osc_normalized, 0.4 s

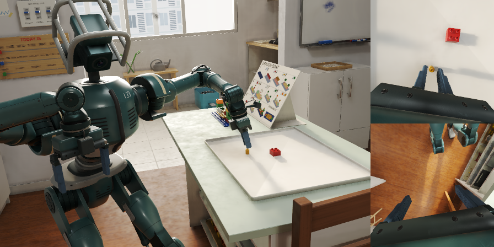R 343 -237 182, 0 0 -100, 0 100 0, 110. L 324 457 49, 15 19 -97, 79 -61 0, 25. Base. Camera 1091 -579 558, -70 65 -31, 69 72 -7

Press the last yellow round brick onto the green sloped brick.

[0.000, 0.000, 0.000, 0.000, 0.000, 0.000, -1.00, -0.002, -0.002, -0.137, 0.000, 0.000, 0.000, 0.54, 0.000, 0.000, 0.000]
